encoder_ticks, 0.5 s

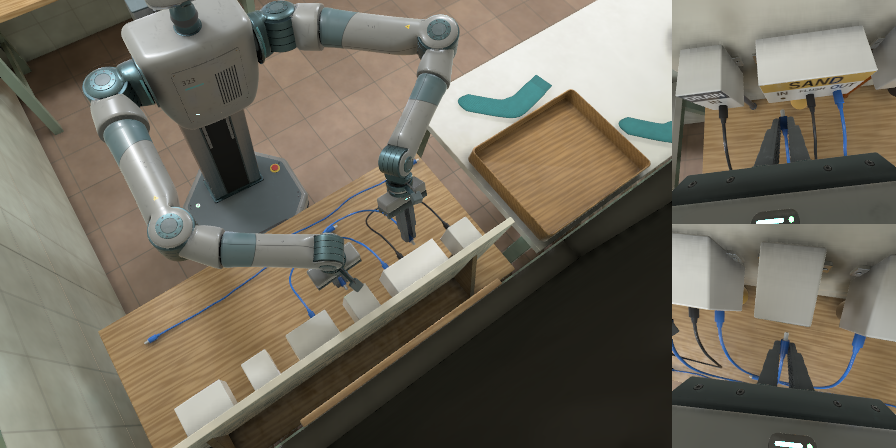R joints 90 6 -89 64 -88 82 -125, 721 58 205, 5 14 -99, 7 -99 -14, 14. L joints 104 49 -114 108 -112 62 -109, 705 293 209, 48 1 -88, 7 -100 3, 14. Torso joints 725. Base. Camera 989 -157 1396, -32 22 -92, 51 86 3
3072,2114,1031,2779,1042,2979,623,14,3237,2602,753,3273,772,2749,809,14,725,0,0,2048

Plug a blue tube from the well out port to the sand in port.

3070,2071,1034,2666,1048,2982,553,0,3224,2573,761,3208,794,2733,769,0,725,0,0,2048
